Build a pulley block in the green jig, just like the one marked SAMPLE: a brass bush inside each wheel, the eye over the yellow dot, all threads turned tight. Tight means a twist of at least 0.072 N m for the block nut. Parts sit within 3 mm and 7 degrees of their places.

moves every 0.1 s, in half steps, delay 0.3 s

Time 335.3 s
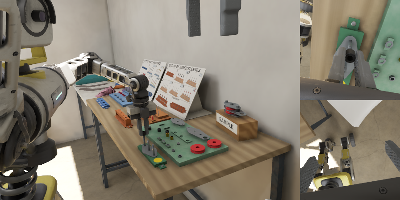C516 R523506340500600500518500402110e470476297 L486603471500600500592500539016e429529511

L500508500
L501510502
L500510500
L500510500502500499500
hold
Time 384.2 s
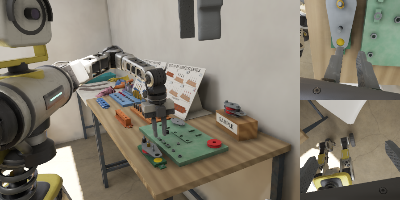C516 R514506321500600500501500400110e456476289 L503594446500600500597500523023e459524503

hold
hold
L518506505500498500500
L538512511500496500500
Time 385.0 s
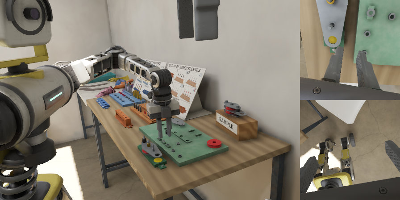C516 R514506322500600500501500400110e455476288 L508596448500600500597500525023e462525501

L605518531500490500500e557506456
L606518530501490497500e555510453
L606518528501492497500e558516445
L598520527499492498500
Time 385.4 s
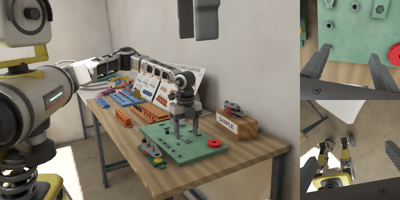C516 R514506321500600500501500400110e455476288 L531600453499600500595501531064e473526495

L575520520499492498500
L551520514502492499500
L525516506
L508514503
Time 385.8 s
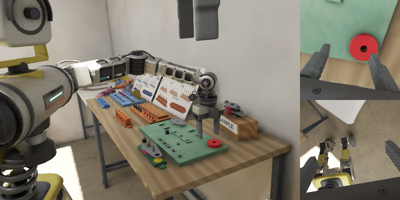C516 R514506321500600500501500400110e455476288 L552605458500600499593501537064e485530483

L501508502
hold
hold
L500502500497496499500
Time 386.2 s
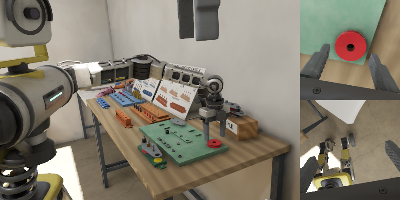C516 R514506321500600500501500400110e455476288 L557608460500600500592500540064e489534476

L500504500495492498500
L499512503491486495500
L499518503491484495500
L498526501494490496500
L500528500
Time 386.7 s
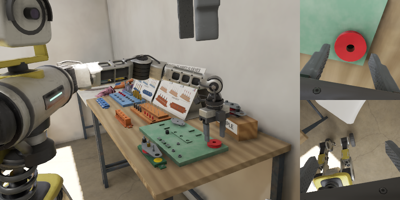C516 R514506321500600500501500400110e455476288 L557608459500600499591500541064e489534477

L500522500
L502512499
hold
hold
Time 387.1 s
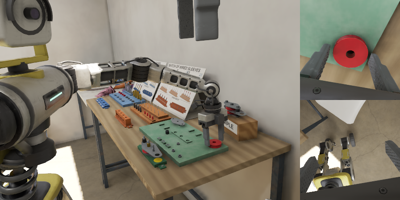C516 R514506321500600500501500400110e455476288 L556613460503600494587500549064e488537479

L500500500500500500460
L500500500500500500460
L500500500500500500460
L500500500500500500490
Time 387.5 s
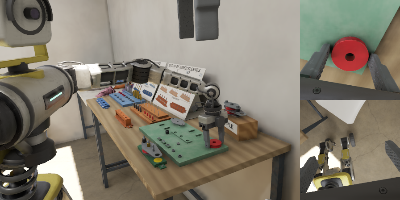C516 R514506321500600500501500400110e455476288 L557615460503600494587500549064e488538478

L498500501500500500490
L500500500500500500490
L500500500
hold
hold
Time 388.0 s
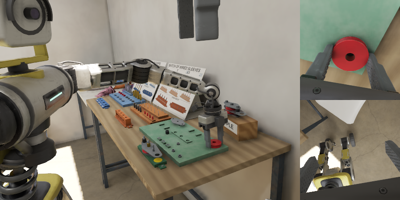C516 R514506321500600500501500400110e455476288 L557615460503600494587500549054e488538479

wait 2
L485490496502504499500
L467478491503508501500
L437468483503510501500
L414466476502512504500
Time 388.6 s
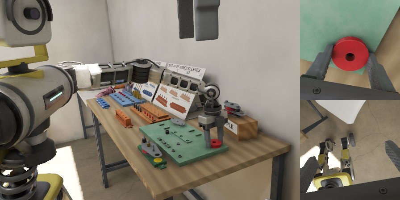C516 R514506321500600500501500400110e455476288 L556615460503600494587500549054e488538479

L399468472502514504500
L395472469503514503500e445472547
L393478468503514503500e450476539
L393480468502514504500
